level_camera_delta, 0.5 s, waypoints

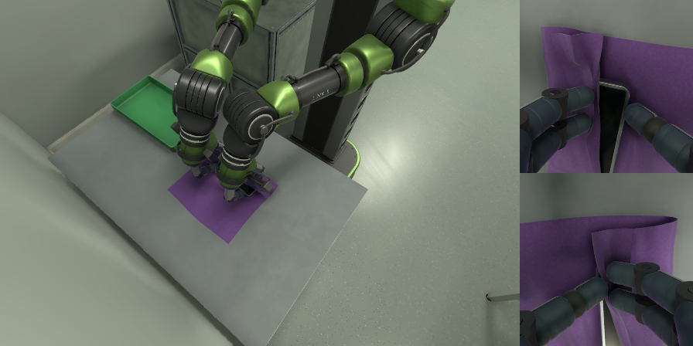R -113 597 362, 16 97 20, 61 -25 75, 0, tips 0 -8 141, 12 9 143, -12 9 143. L -30 595 300, 13 98 16, -62 21 -76, 24, tips 0 23 146, 12 -18 147, -12 -19 147. Base. Camera 619, 0 87 49, 100 0 0

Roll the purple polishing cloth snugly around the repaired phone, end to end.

R503500503502500499515t500489505i500506503m500506503 L502501502502500499487t500492498i500505498m500505499 B500500500
